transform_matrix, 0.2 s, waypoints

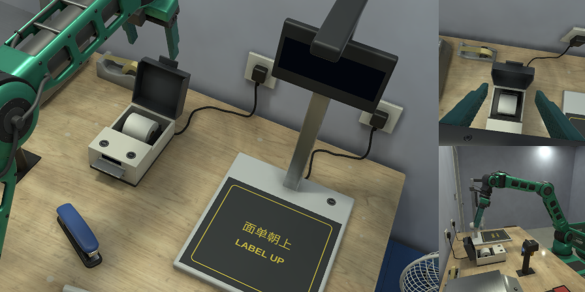R 981 -21 272, 34 1 -94, 0 -100 0, 90. Camera 106 -470 1007, 66 20 -72, 40 -91 12
matrix: 0.940 0.004 0.342 0.981 0.002 -1.000 0.005 -0.021 0.342 -0.004 -0.940 0.272; gripper: 0.090

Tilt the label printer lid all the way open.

matrix: 0.937 0.000 0.349 0.944 -0.003 -1.000 0.007 -0.021 0.349 -0.007 -0.937 0.290
